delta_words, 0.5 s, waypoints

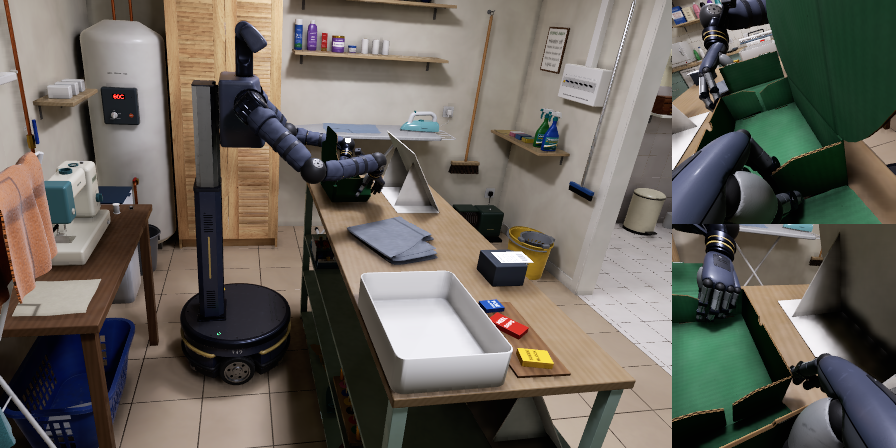R 172 706 2018, -38 91 17, 52 5 86, 96, tips 15 -12 123, 20 106 124, 4 106 126, -12 107 122, -28 105 102. L 51 749 2262, -34 90 -29, -28 20 94, 0, tips 19 -38 125, 21 -51 126, 5 -52 124, -11 -42 116, -27 -49 109. Base. Camera 769, 3 40 92, 100 -7 0

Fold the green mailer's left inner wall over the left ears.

R left 14 up 7 away 21 tipnear 13 cw 15 tipright 4t500500501i502499501m500499500r500499500l500500500 L left 2 down 23 away 6 ccw 1 tipleft 4 open 1t499477491i499512495m500502499r499495505l500500500 B500500500
